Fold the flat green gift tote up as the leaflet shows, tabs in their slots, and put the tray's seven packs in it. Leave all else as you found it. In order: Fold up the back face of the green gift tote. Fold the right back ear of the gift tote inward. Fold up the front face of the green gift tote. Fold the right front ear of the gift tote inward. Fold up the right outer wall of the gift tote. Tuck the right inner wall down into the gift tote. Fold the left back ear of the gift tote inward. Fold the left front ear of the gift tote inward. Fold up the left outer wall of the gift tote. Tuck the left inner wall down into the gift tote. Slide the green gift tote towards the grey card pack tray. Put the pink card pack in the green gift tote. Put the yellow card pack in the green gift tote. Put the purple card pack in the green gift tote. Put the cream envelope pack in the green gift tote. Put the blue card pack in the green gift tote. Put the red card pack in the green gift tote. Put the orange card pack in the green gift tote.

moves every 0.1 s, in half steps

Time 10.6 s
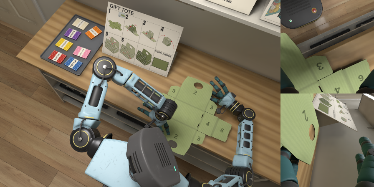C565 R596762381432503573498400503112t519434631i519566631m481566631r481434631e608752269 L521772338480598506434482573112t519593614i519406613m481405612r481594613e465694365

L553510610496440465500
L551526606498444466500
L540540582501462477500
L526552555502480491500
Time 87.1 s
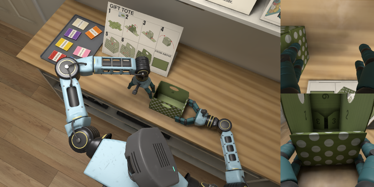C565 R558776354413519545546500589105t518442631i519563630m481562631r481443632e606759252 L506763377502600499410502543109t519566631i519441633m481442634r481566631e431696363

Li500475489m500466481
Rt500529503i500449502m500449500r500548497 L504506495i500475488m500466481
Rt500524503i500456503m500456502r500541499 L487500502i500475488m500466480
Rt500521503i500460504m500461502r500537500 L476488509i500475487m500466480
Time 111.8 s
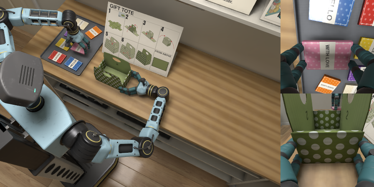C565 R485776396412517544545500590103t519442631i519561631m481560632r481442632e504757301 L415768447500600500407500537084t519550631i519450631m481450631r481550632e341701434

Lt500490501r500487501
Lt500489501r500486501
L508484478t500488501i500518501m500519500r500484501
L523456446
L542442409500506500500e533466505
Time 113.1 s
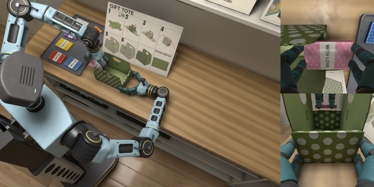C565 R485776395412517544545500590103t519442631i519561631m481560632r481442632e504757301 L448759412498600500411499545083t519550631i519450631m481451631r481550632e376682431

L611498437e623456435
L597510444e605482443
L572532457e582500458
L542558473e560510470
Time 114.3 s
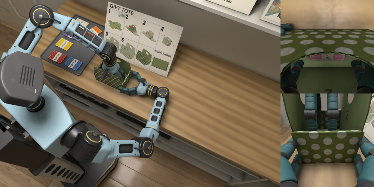C565 R485776395412517544545500590103t519442631i519561631m481560632r481442632e504757301 L465772403499600500411500545099t519558631i519443631m481443631r481558632e401679418

hold
Lt500499500
hold
L498478499
L498438499
L482416508
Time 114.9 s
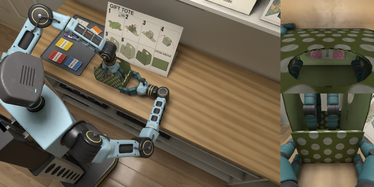C565 R485776395412517544545500590103t519442631i519561631m481560632r481442632e504757301 L465769403500600500411500545099t519558631i519442631m481442631r481558632e400677418

L452424524
L418452545
L389476560
L373492567
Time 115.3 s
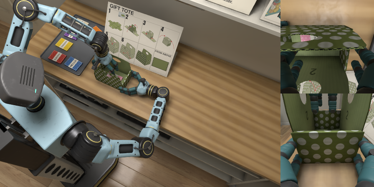C565 R485776395412517544545500590103t519442631i519561631m481560632r481442632e504757301 L454759409500600500411500545099t519558631i519442631m481442631r481558632e386671422

L366498568
L366500571
L367502573e352548535
L373508578t500501500r500501500e347588539
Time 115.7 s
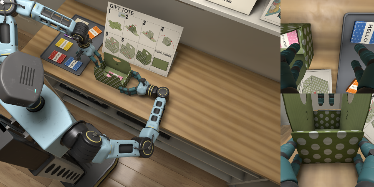C565 R485776395412517544545500589103t519442631i519561631m481560632r481442632e504757301 L432759421501600500411501545100t519558631i519442631m481442631r481558632e362673427

L378514587500502503500e349620533
L383520594e365634515
L386522600503502503500e378628494
L386522603503502503500e397614479
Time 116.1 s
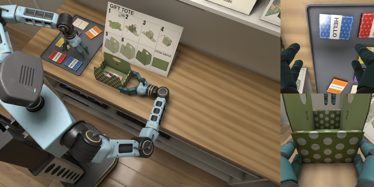C565 R485776395412517544545500589103t519442631i519561631m481560632r481442632e504757301 L413761436502600499411502546100t519559631i519442631m481442631r481559632e336694430

L384522603e414590467
L384522603502502504500
Rt499532502i501454501m501458501r501538500 L385524601
L406518583502502504500
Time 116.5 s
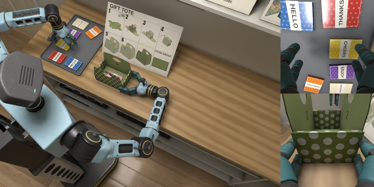C565 R485776395412517544545500589103t519442631i519561631m481560632r481442632e504757301 L394765454501600499412502548100t519559631i519442631m481442631r481559632e322708424

L441512549
hold
hold
hold
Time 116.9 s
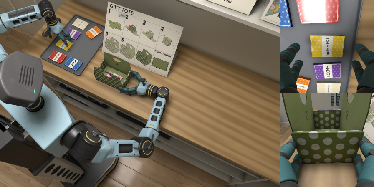C565 R485776395412517544545500589103t518442631i519561631m481560632r481442632e504757301 L386766460500600499412501548100t519559631i519442631m481442631r481559632e320710422

hold
L500530500i500499500m500499500
L502560501
L502578501
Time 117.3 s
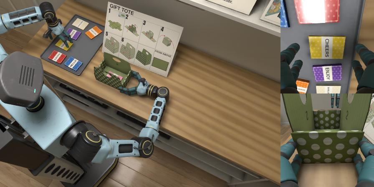C565 R485776395412517544545500589103t518442631i519561631m481560632r481442632e504757301 L386771461500600500412500548101t519559631i519441631m481441631r481559632e320710423

L500574500
L498548499
hold
L500506497
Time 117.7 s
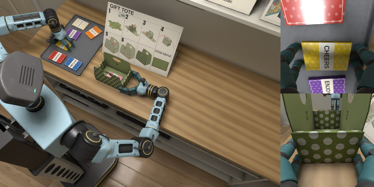C565 R485776395412517544545500589103t518442631i519561631m481560632r481442632e504757301 L386780461500600500412500548102t519559631i519441631m481441631r481559631e321711423

Lt500495500i500505500m500506500r500495500
Li500510500m500511500r500490500
Lt500495500i500510500m500510500
L498502499t500495500i500505500m500505500r500495500
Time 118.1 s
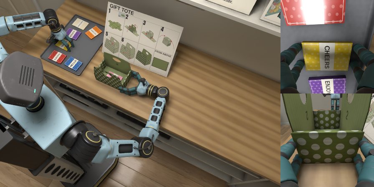C565 R485776395412517544545500589103t518442631i519561631m481560632r481442632e504757301 L387780461500600500412500548092t519555631i519447631m481446631r481554631e321711423

Lt500495500i500505500m500505500r500495500
Lt500498500i500502500m500503500r500498500
Lt500494501i500510501m500511501r500491501
Lt500490501i500517501m500517501r500484501
Lt500487501i500521501m500521501r500480501
Lr500480501
hold
Lm500518500
L498498499i500518500r500481500
L498478499
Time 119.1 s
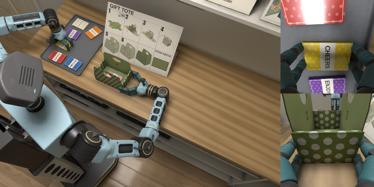C565 R485776395412517544545500589103t518442631i519561631m481560632r481442632e504757301 L386780461500600500412500548084t519550631i519450631m481451631r481551631e321711423

L498452499
L500432497t500490501i500517501m500517501r500483501
L501428498i500516501
L501448498m500516501r500484501
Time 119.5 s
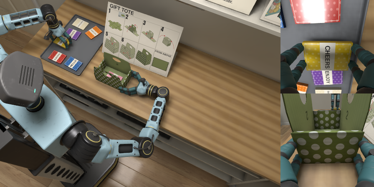C565 R485776395412517544545500589103t518442631i519561631m481560632r481442632e504757301 L386771461500600500412500548084t519550631i519450631m481450631r481550631e320711422

Lm500517501r500483501
Lt500489501i500518500m500518500r500481500
Lm500519500
Li500519500
hold
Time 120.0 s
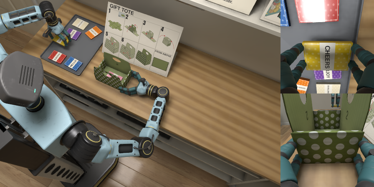C565 R485776395412517544545500589103t518442631i519561631m481560632r481442632e504757301 L386768461500600500412500548084t519550631i519450631m481450631r481550631e320710423

L516484482
L545456454
L577444427
L597450407500498500500
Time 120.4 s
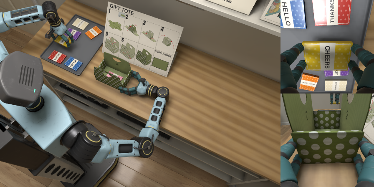C565 R485776395412517544545500589103t518442631i519561631m481560632r481442632e504757301 L395761453500600500412499548084t519550631i519450631m481450631r481550631e323708424

L608470398
L612486391498496499500e581452541
L616496389498496499500e596448542
L616498389498496499500e610448538
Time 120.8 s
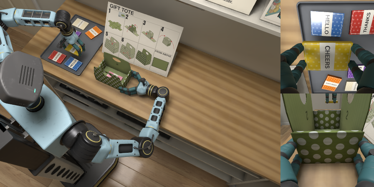C565 R485776395412517544545500589103t518442631i519561631m481560632r481442632e504757301 L414759436499600501411499546084t519550631i519450631m481450631r481550631e335701431

L615498396498496499500e621454532
L616500407e626460523
L615500420e631462511
Rt501533502m499459501 L617500430e634438490
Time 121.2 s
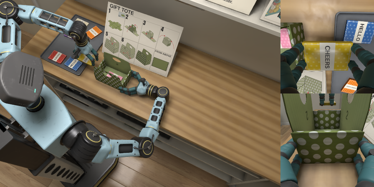C565 R485776396412517544545500590103t518442631i519561631m481560632r481442632e504757301 L433759421498600500411498545084t519550631i519450631m481450631r481550631e357693436

L616498434e637412465
L615498436e637406444
L613498437e630426436
L612498436e625454434
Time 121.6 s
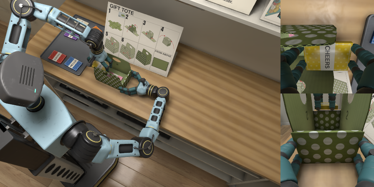C565 R485776395412517544545500590103t519442631i519561631m481560632r481442632e504757301 L453759410498600500411498545084t519550631i519450631m481450631r481550631e381679428

L598510442e607480442
L574532455e585498455
L545556473e562510469
L522574487e547516480
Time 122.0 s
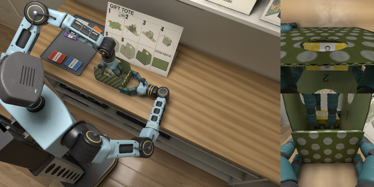C565 R485776395412517544545500590103t519442631i519561631m481560632r481442632e504757301 L465765403498600500411499545084t519550631i519450631m481450631r481550631e397677420

L508570497t500495501i500509501m500509501r500490501e532514488
L500546500t501500500i500499500m500499500r500501500
Lt500502500i500498500m500498500r500502500
Lt500504500i500496500m500496500r500504500
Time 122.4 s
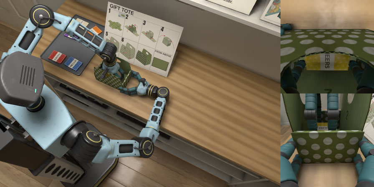C565 R485776395412517544545500590103t519442631i519561631m481560632r481442632e504757301 L465773403499600500411499545087t519552631i519448631m481448631r481552631e401679418

Lt499507500i500493500m500493500r500507500
hold
Lr500504500
Lt500501500
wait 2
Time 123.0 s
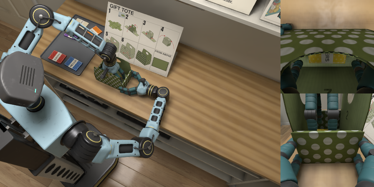C565 R485776395412517544545500590103t519442631i519561631m481560632r481442632e504757301 L465772403499600500411500545100t518558631i519442631m481442631r481558631e401679418

L498478499
L498440499
L483418507
L456424523
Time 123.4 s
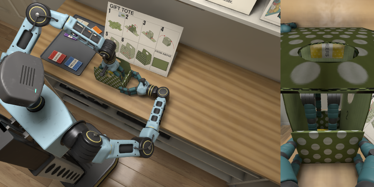C565 R485776395412517544545500590103t519442631i519561631m481560632r481442632e504757301 L465765403500600500410500545100t518558631i519442631m481442631r481558631e398675418

L421450542500500500500
L393476558
L377492565
L368498568
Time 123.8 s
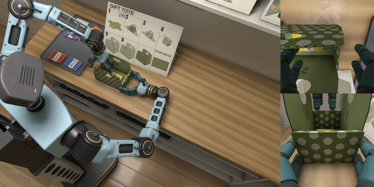C565 R485776395412517544545500590103t519442631i519561631m481560632r481442632e504757301 L450759411501600500410501545100t518558631i519442631m481442631r481558631e381671423

L369500571
L373502575e360540532
L385506583e363572535
L400510599500498503500e378596534
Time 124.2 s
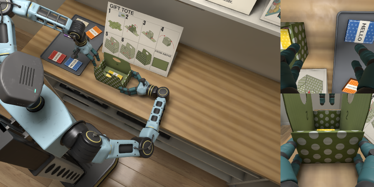C565 R485776395412517544545500590103t519442631i519561631m481560632r481442632e504757301 L429759424501600500411501545100t518558631i519442631m481442631r481558631e357676428

L416514615t500501500m500499500e400604527
L425518625e420604518
L429520629502496504500e438592510
L428520631e452578503
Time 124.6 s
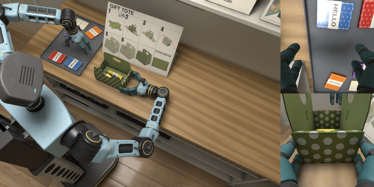C565 R485776395412517544545500589103t519442631i519561631m481560632r481442632e504757301 L416761444501600499410501544101t518559631i519442631m481441631r481558631e341694432

L429518632503496503500
L429518632503496503500
L429518632
L431518631502496501500
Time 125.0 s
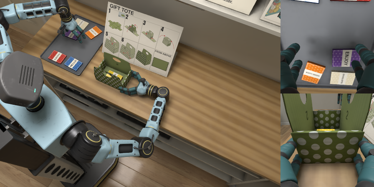C565 R485776395412517544545500589103t519442631i519561631m481560632r481442632e504757301 L404764467500600499409501542101t518559631i519442631m481441631r481558631e336701432

L442516606
L463510566
L483504528504498501500
hold
